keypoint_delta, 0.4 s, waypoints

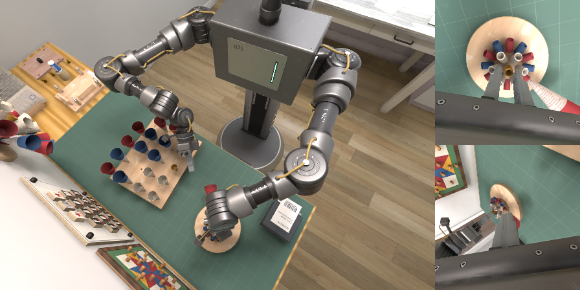R -158 770 238, 10 65 -75, 0 76 65, 0. L -60 830 23, -12 99 -8, -50 1 87, 21. Base. Camera 925, -6 91 40, 100 7 0

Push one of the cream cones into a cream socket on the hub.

R422459468477550544482546559 L501496493514500519482500508 B500500500
